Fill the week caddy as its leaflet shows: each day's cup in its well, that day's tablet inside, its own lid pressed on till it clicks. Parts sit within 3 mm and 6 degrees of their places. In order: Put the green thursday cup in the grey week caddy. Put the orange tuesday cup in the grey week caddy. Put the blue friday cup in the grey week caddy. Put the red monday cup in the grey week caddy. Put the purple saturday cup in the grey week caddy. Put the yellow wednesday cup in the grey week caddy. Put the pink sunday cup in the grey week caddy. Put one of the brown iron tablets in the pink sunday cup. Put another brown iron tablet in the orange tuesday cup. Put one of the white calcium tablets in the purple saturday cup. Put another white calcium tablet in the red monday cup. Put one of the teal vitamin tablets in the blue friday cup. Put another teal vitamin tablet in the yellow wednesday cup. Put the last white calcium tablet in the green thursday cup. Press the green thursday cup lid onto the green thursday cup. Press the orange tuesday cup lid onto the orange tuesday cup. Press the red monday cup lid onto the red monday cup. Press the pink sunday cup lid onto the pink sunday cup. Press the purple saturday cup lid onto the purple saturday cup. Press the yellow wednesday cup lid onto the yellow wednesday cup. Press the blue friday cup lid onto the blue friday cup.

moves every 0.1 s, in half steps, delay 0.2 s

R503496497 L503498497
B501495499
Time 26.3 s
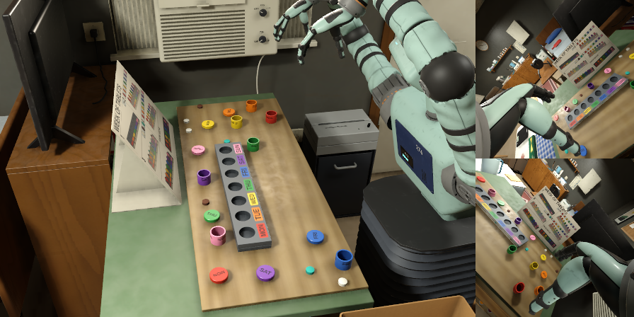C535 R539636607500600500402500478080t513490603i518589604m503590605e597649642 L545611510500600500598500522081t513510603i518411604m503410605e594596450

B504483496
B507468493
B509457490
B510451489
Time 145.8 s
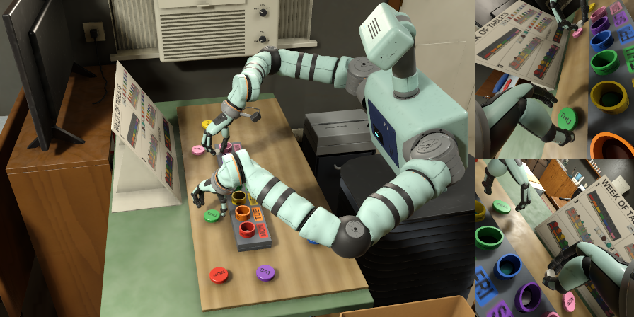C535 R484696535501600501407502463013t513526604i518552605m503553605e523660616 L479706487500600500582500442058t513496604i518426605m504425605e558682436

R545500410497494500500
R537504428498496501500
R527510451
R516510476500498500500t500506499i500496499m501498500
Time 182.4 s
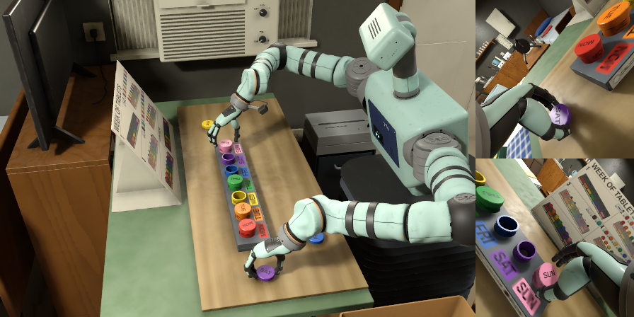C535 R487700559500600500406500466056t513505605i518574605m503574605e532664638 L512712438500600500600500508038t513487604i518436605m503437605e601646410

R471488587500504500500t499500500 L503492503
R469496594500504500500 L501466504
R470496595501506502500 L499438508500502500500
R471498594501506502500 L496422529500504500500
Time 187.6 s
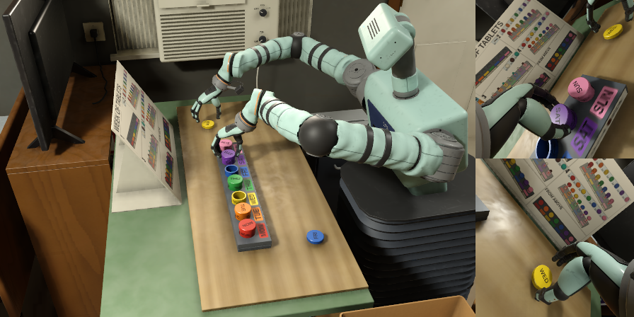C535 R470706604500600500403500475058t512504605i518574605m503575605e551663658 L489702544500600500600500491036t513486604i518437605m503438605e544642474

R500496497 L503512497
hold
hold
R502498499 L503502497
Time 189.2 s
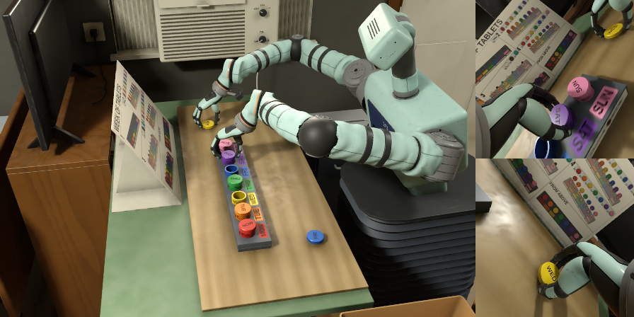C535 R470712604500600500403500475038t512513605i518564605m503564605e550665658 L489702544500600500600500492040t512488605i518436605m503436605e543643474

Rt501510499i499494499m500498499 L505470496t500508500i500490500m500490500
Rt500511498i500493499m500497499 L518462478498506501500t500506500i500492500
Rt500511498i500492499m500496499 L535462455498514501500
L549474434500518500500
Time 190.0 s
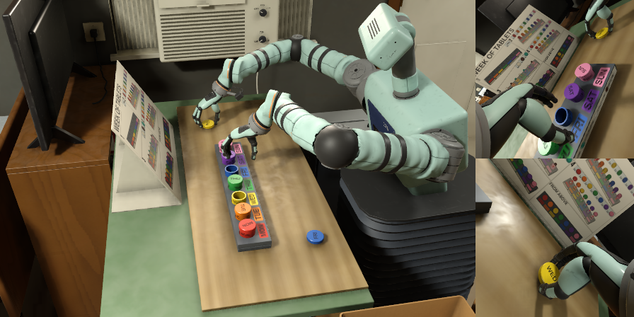C535 R470711604500600500403500475037t512513604i518563605m503563605e550665658 L500694528499600501597501478058t512496605i518426605m503426605e549638457

R516420448500496500500 L563498416499520498500
R522446420500496500500 L560498416500520497500
R525476401500496500500 L560500416500520497500
R527490395500496500500 L562498418499520498500
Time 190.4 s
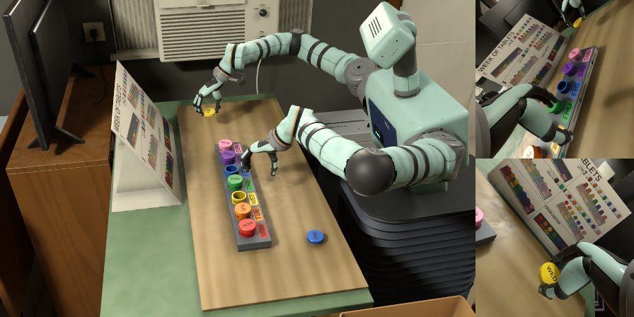C535 R472695595500600500404499472037t512513604i518563605m503563605e548659656 L513694510499600500593501463058t512496605i518426605m503426605e562638435

R528496393500494500500 L563498416499520498500
R528496393500494500500 L563498416499520498500
R528496393500496500500 L563498416500520497500
R528498393500496500500 L562498418500520497500
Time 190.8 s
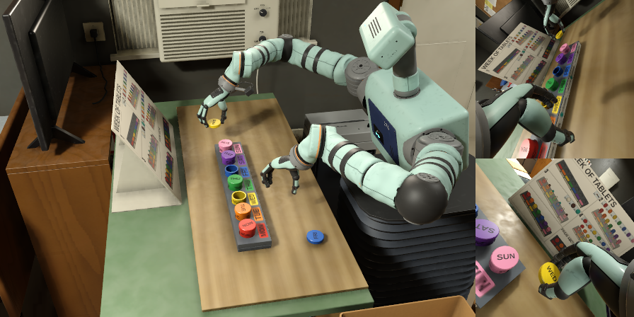C535 R478694572500600500405500469037t512513604i518563605m503563605e538661646 L526694492499600500586501449058t512496605i518426605m503426605e582641418

R530498395500494500500 L560502419499520498500
R528496396 L555520426499520498500
R527496397498496501500 L547540438499518498500
R527498397498494501500 L531550459499514498500
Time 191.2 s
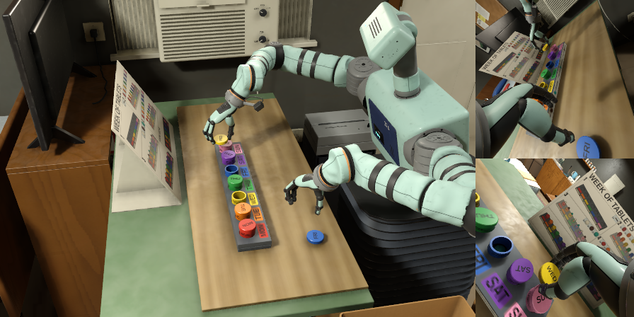C535 R484694548500600501406500466037t512513604i518563605m503563605e528661630 L540695474499600500577501437058t512496605i518426605m503426605e608642410

R528498396 L514546483499512498500
R528498396499496498500 L505526496
R527498397497494500500 L503506500
R528498399498494501500 L504498502500500500500
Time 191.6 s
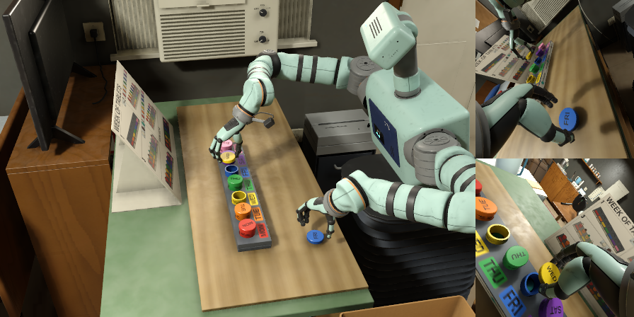C535 R490694525500600501407500463037t512513604i518563605m503563605e522660610 L545706467500600500570500429058t512496605i518426605m503426605e619643409

R529500403498496501500
R524508423498496501500 L503496503
R516518448
R506516476
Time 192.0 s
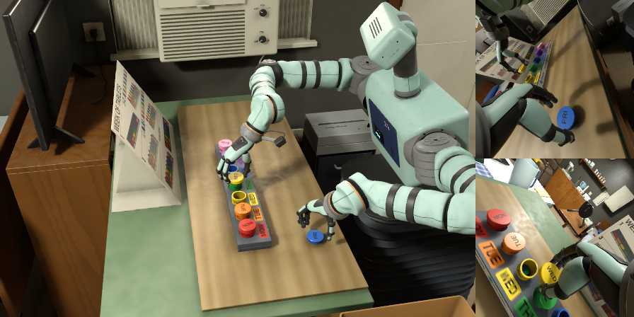C535 R496694502500600501409501459037t512513604i518563605m503563605e521659589 L545706467500600500570500429058t512496605i518426605m503426605e619643409

R502510496
R503504503
R503502503
hold
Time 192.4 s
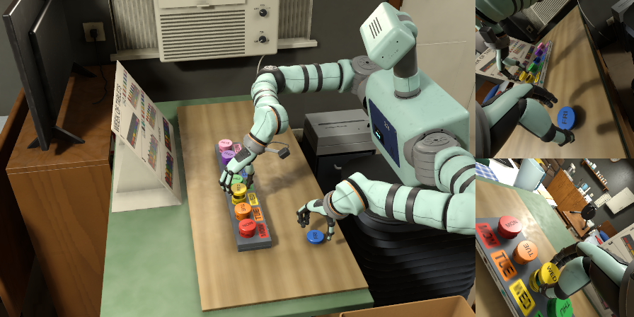C535 R497698497500600500409500459037t512513604i518563605m503563605e522661582 L545706467500600500570500429058t512496605i518426605m503426605e619643409

R501500502
hold
hold
hold
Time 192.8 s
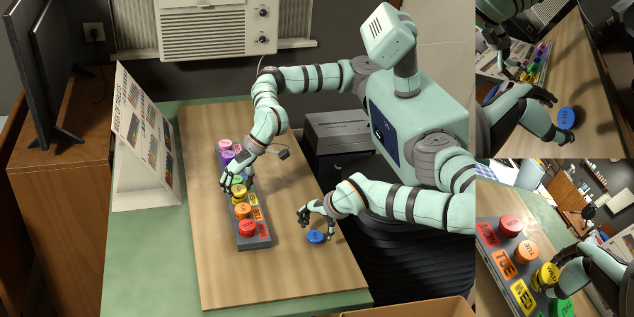C535 R497699497500600500409500459037t512513604i518563605m503563605e522662582 L545706467500600500570500429058t512496605i518426605m503426605e619643409

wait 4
R501498507 L499496506
hold
hold
Rt502511499i499492499
hold
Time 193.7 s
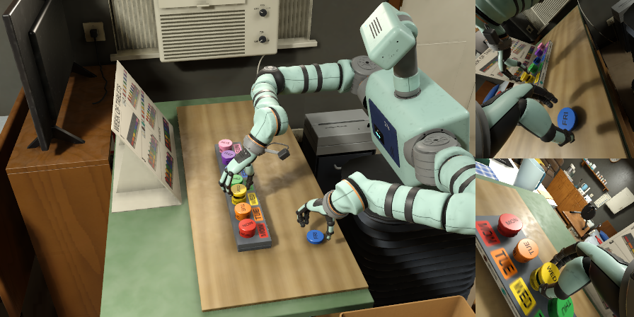C535 R497699498500600500409500459037t512513604i518563605m503563605e522662583 L545706467500600500570500429058t512496605i518426605m503426605e618643409

hold
R503496503
hold
hold
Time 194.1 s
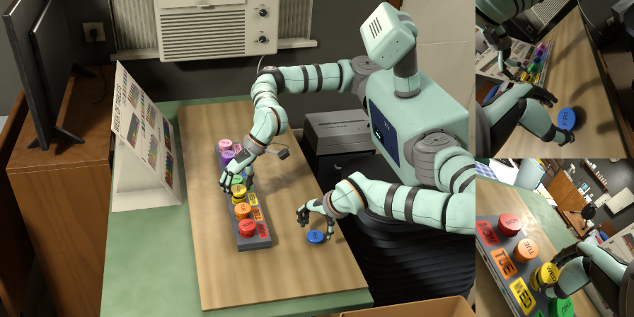C535 R497699498500600500409500459037t513513604i517563605m503563605e522662582 L545706467500600500570500429058t512496605i518426605m503426605e618643409

R503502500
R503506500t501517497i500488497m500495499
R503510500t501520496i500486497m500493499
R503512503t501521496i500485497
R503512503
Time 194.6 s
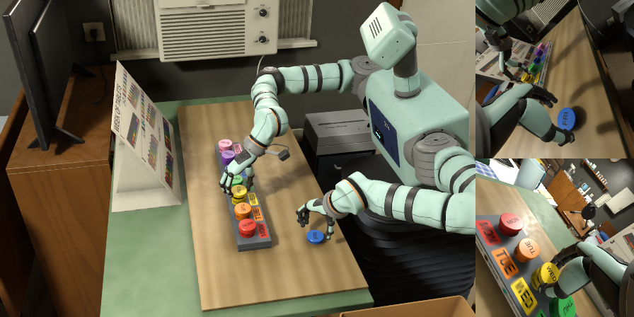C535 R497700497500600500409500459037t513513604i518563605m503563605e522662582 L545706467500600500570500429058t512496605i518426605m503426605e618643409

R501510502m501493498
R501510502
R501512502
hold
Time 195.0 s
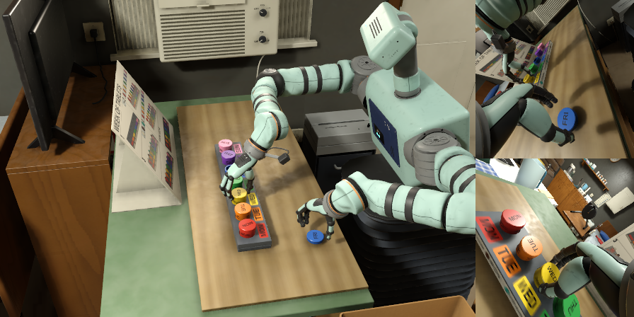C535 R497702497500600500409500459036t512513604i518562605m503562605e522664582 L545706467500600500570500429058t512496605i518426605m503426605e618643409

R503508503
R503502503
R503496503
hold
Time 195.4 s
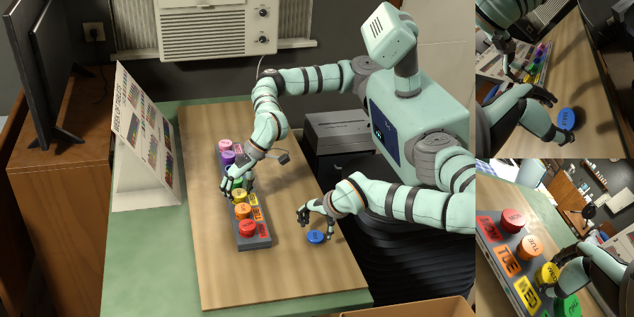C535 R497703497500600500409500459036t512513604i518562605m504562605e522664582 L545706467500600500570500429058t512496605i518426605m503426605e618643409

hold
hold
hold
R501498502500498500500t501511498i499493498m500497499 L503516503t500495500i500505500m500506500
Rt500499500i500499500m500499500 L503532503t500489500i500511500m500511500
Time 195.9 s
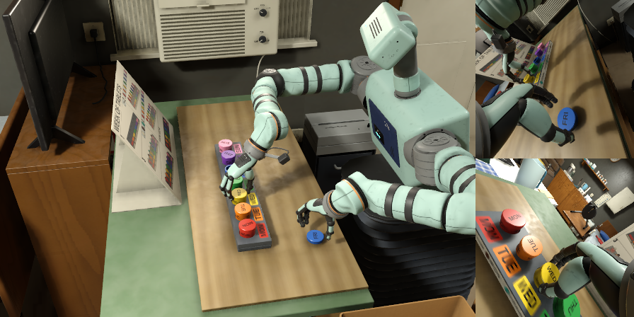C535 R497702497500600500409500459036t512513605i518562605m504562605e522664582 L545706467500600500570500429058t512496605i518426605m503426605e618643409

Ri500501500m500501500 L501526502t500489500i500512500m500512500
Rt500499500i500502500m500502500 L501512502t500490500i500505500m500505500
Rt500499500i500502500m500503500 Lt500501500i500505500m500504500
R503494503t500498500i500503500m500503500 Lt501498499i500503499m500501499
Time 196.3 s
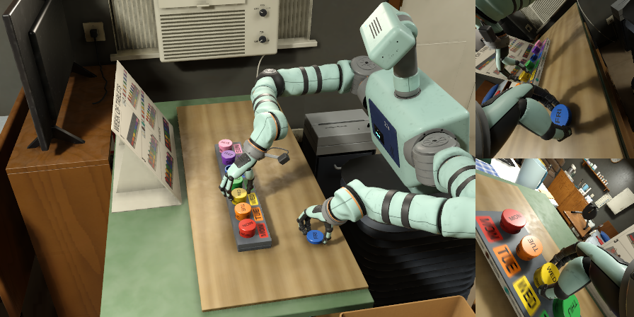C535 R497702497500600500409500458039t512511605i518563605m504563605e522664583 L545711467500600500570500429039t512488605i518436606m503436605e617644409

R503482503t500492500i500509500m500508500 Lt501494499i500505499m500502499
R503468503t500494500i500509500m500508500 Lt501488498i500506499m500502499
R502442506500502500500 Lt501489499
R503418513500504500500t500499500i499503500 Lt501488499i499507499m500504500
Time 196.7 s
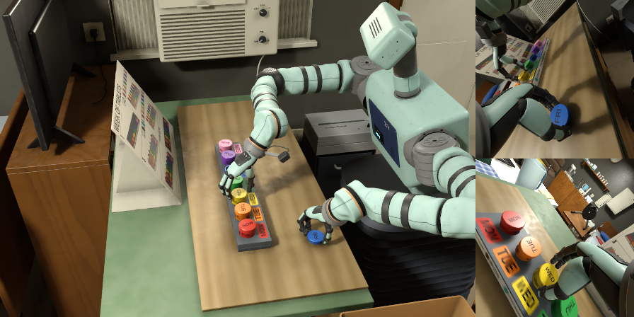C535 R497700497500600500409500458050t512507605i518569606m504569605e522663583 L545712467500600500570500429038t513488604i518437605m503437605e617645409

R507406530500506500500 Li499508499
R508410553500508500500 L501492504
R510440580500508500500 L499468506500498500500m501504499
R512472602500506500500 L496440508500494500500
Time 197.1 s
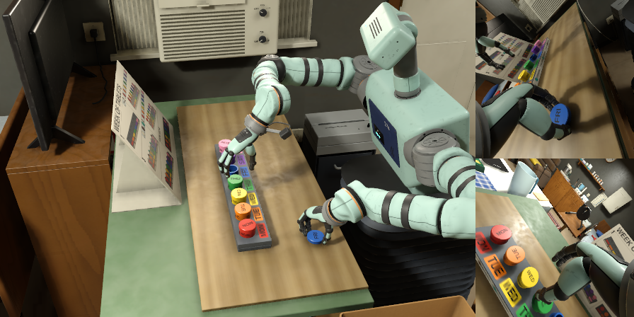C535 R498683502500600500408500461056t512504605i518574606m504573605e522653585 L545712467500600500570500429037t513487605i518437605m503437606e617645409

R515490612502506499500 L484424521500490500500
R515496615502508499500 L468422540500486500500
R514498613502508499500 L452446558500486500500e417490509
R512500612503508497500 L439474574500486500500e388490518
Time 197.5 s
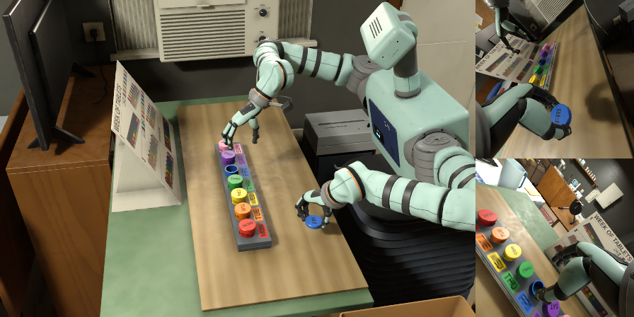C535 R500677524499600499406499466056t512504605i517574606m504573605e523647603 L542699470500600500574500433037t513487605i518437605m504437605e617643409

R512500612503508497500 L434488580500486500500e378494528
R514498613502508499500 L434496580500486500500e379502538
R516498614502508499500 L436498582500486503500e386500548
R518498615500508497500 L436498582500486503500
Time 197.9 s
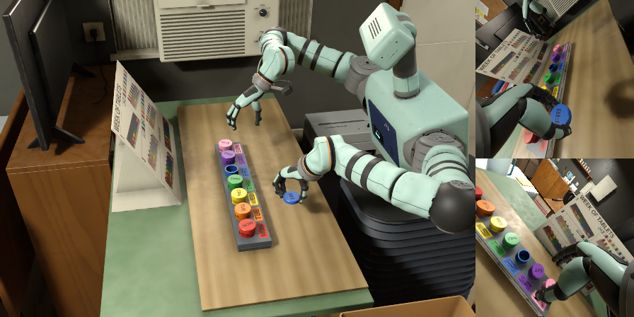C535 R503677551499600500404499472056t512504605i517574606m504573605e531646632 L527694488502600500582499443037t513487605i518437605m504437605e589641415

R516498614500506497500 L434498580500486503500
R515498612502506499500 L434498580500486503500
R515498612502508499500 L433500579501486502500
R514498608502508499500 L433500579501486502500
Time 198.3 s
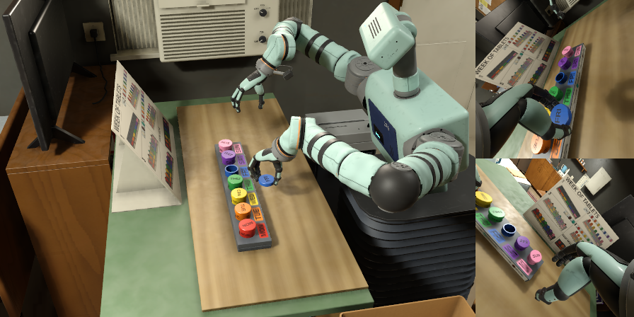C535 R505677573499600499403499477056t512504605i517574606m504573605e544646648 L513693504501600500587499451037t513487605i518437605m504437605e572640426

R512498589502506499500 L434500578501486504500t500489498
R509496568502504499500 L438502575501486504500
R505496535 L452514558501488502500
L467522538501492502500
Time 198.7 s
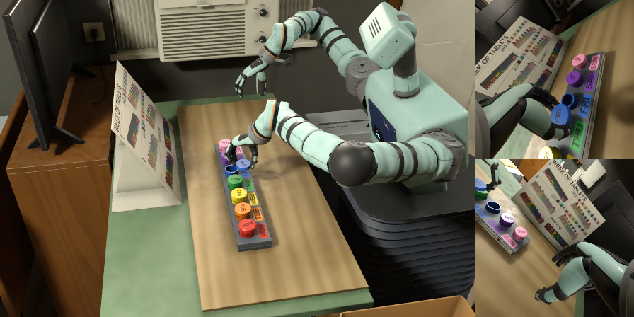C535 R508677596500600499402500482056t512504605i517574606m504573605e570642664 L497694524501600500592499462037t513487605i518437605m504437605e552640449

L482518515
R503496497 L496512501
L503506497e498500504
L504504499e498500504
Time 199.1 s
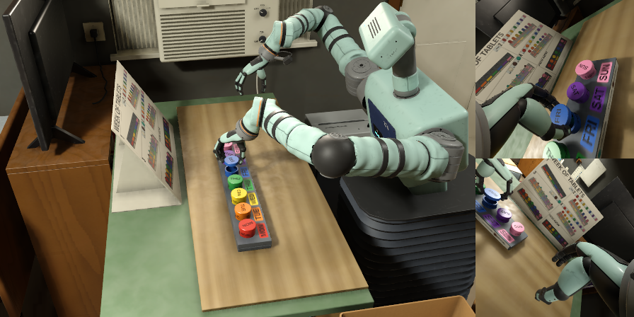C535 R508678598500600500402500482056t512504605i517574606m504573605e571642665 L491697529501600500594499465037t512487604i518437605m504437605e548642455

hold
L502500499
hold
hold
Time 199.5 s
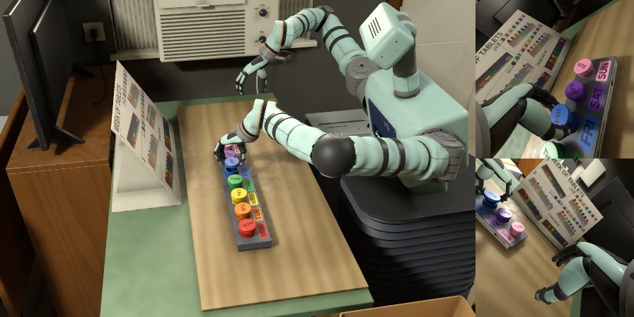C535 R508677598500600500402500482056t512504605i517574606m504573605e572642665 L492699529500600500594500465037t512487604i518437605m504437605e548642455

L503498497
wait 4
R502498496 L502496496
R503498495 L503496495
L505498496
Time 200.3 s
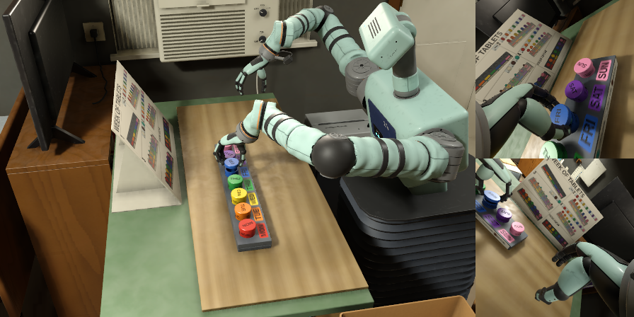C535 R508678598500600500402500482056t512504605i517574606m504573605e571642665 L492699529500600500594500465037t512487604i518437605m504437605e548643455

hold
hold
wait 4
L500500497t501483497i500511498m500506498
L500506497t501479496i500513497m500507498
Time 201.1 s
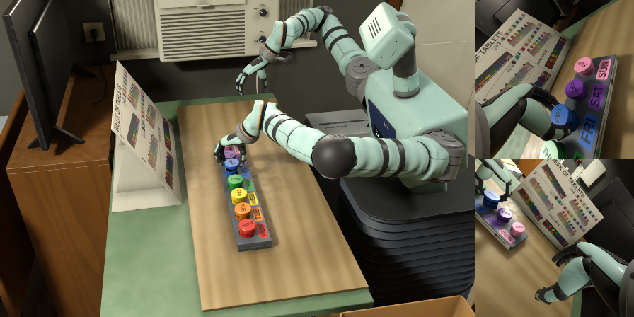C535 R508678597500600500402500482056t512504605i517574606m504573605e571642664 L492699529500600500594500465037t512487604i518437605m504437605e548643455

L500510497t501478495i500514497m500508498
L502512499
L502512499i499514497
L503512497
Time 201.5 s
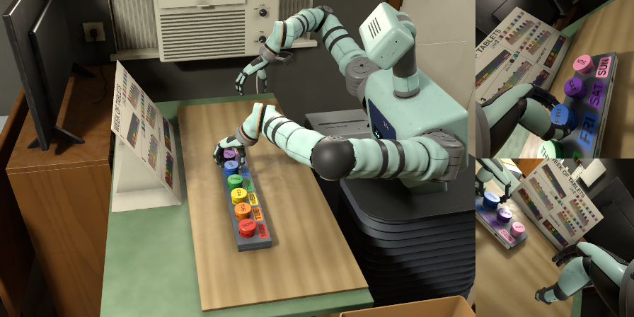C535 R508678597500600500402500482056t512504605i517574606m504573605e571642664 L491702528500600500594500465036t512486604i519438605m503438605e548644455

L503510497
L502512499
hold
hold
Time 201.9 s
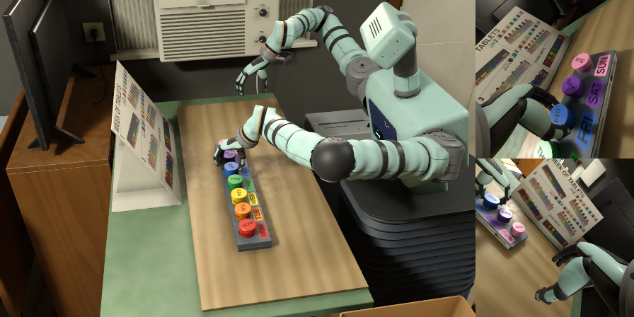C535 R508678597500600500402500482056t512504605i517574606m504573605e571642664 L492703529500600500594500465036t512486604i518438605m503438605e548645455

L503502497
L503496497
hold
L503498497t503479496
hold
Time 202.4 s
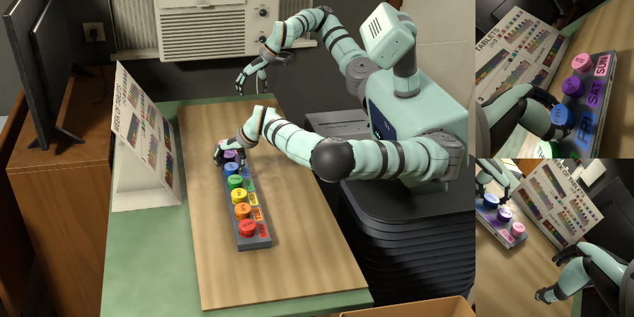C535 R508678597500600500402500482056t512504605i517574606m504573605e571642664 L491702529500600500594500465036t511486604i518438605m503438605e548645455

hold
L502498499500498500500t502483497i499511498m500506499
Lt501494500i500504500m500502500
Lt500501500i500499500m500499500
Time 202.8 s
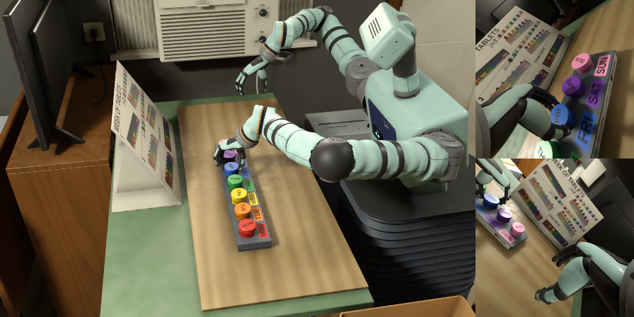C535 R508678597500600500402500482056t512504605i517574606m504573605e571642664 L491702529500600500594500465036t512487604i518438605m503438605e548645455

Lt500501500i500499500m500499500
Lt500501500i500498500m500498500
L503496497t500502500i500498500m500497500
L503484497t500505500i500494500m500494500
L503466497500498500500t501508500i500490500m500490500
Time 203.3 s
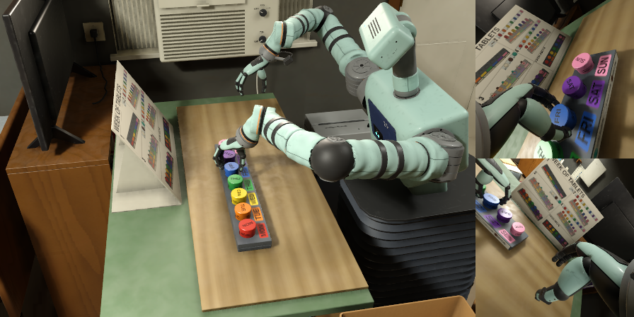C535 R508678597500600500402500482056t512504605i517574606m504573605e571642664 L491702528500600500594500466041t512489605i518435606m503436605e548645455

L505444496500494500500t501506500
L506426492500490500500
L512414480500488500500
L522414464500486500500
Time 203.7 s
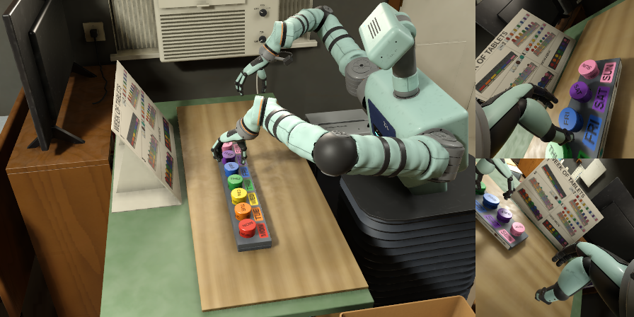C535 R508678597500600500402500482056t512504605i517574606m504573605e571642665 L492694528500600500595500469057t512496605i518426606m503427606e549641455

L534436441500486500500
L544464422500486500500
L548484411499484498500
L548494408499484498500
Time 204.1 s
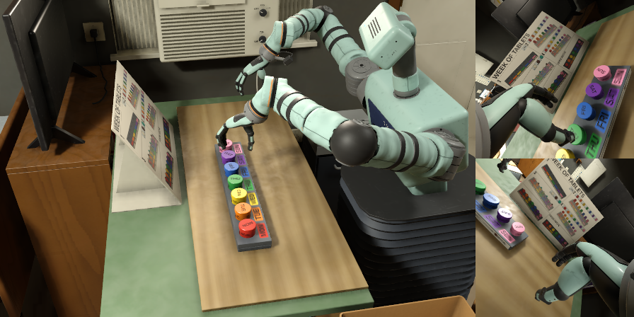C535 R508678597500600500402500482056t512504605i517574606m504573605e571642664 L498678516500600501598501480058t513497605i518425606m503426605e559630445

R502496499 L550498409499486498500
L552498410499486498500
L551498408499484498500e571500441
L551500408499484498500
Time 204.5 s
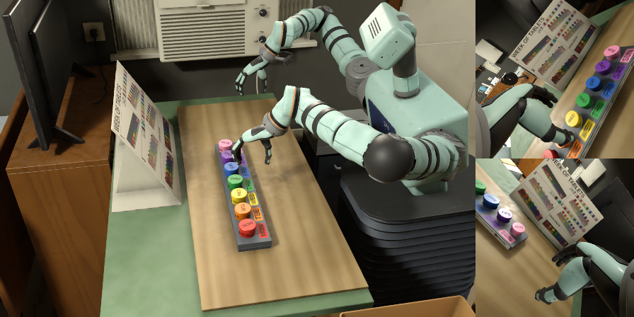C535 R508678597500600500402500482056t512504605i517574606m504573605e571642664 L508677499500600501599501490058t513497605i518425606m503426605e569629434

L552500410499486498500
L550500409499486498500
L550498409499484498500
L550498409499484498500
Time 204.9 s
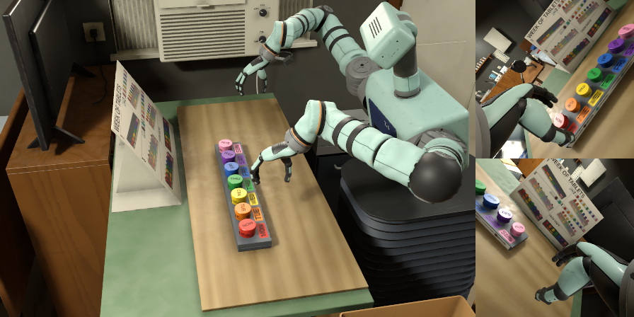C535 R508678597500600500402500482056t512504605i517574606m504573605e571642664 L519677479499600500600501501058t513497605i518425606m503426605e586631421

L550498409499486498500
L549500412499486498500
L541500427499488498500
L531498446499492498500
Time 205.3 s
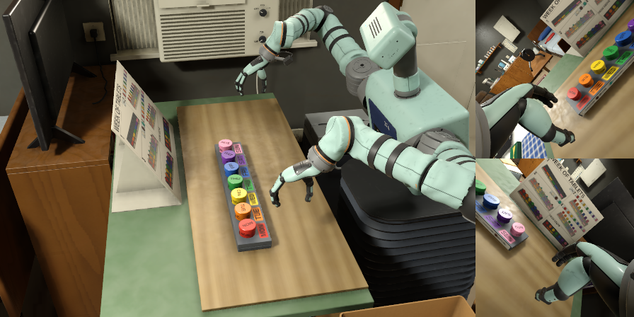C535 R508678597500600500402500482056t512504605i517574606m504573605e571642664 L529677459499600500599501512058t513497605i518425606m503426605e607636412

L517498473499494498500
L506498492
L502498499499500498500
hold
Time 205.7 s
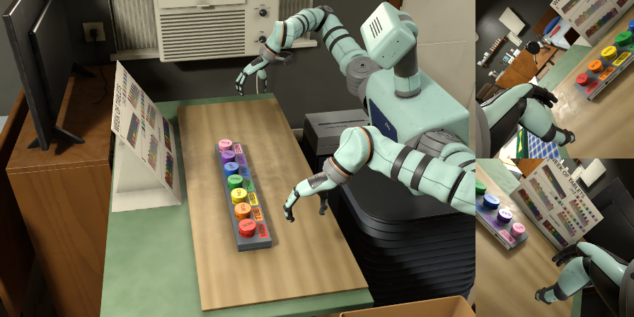C535 R508677597500600500402500482056t512504605i517574606m504573605e571642664 L535678450499600500598500518058t513497605i518425606m503426605e619640410

hold
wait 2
L501496502
hold
L501498502
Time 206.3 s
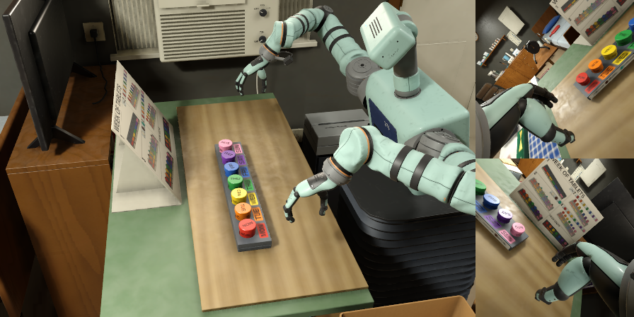C535 R508677597500600500402500482056t512504605i517574606m504573605e571642664 L535678449500600500598500518058t513497605i518425606m503426605e619640410

hold
hold
hold
hold
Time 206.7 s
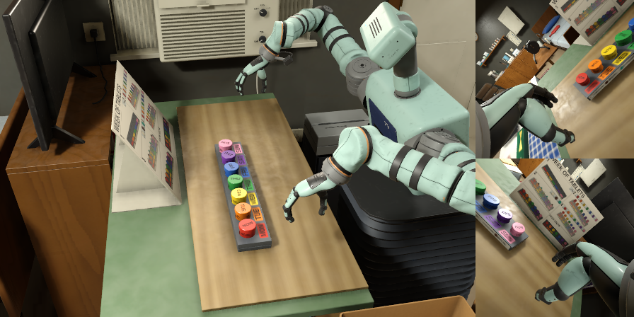C535 R508678597500600500402500482056t512504605i517574606m504573605e571642664 L534678450500600500598500518058t513497605i518425606m503426605e619640410

hold
hold
hold
hold
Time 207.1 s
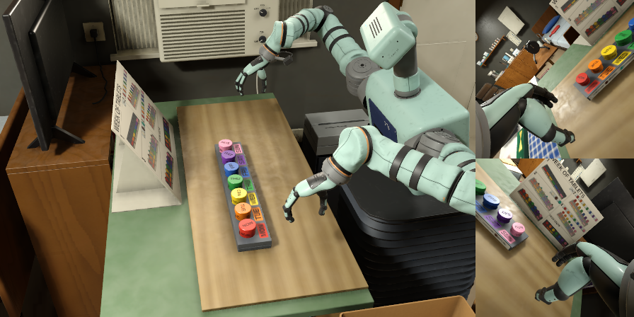C535 R508678597500600500402500482056t512504605i517574606m504573605e571642664 L534678450500600500598500518058t513497605i518425606m503426605e619640410

done
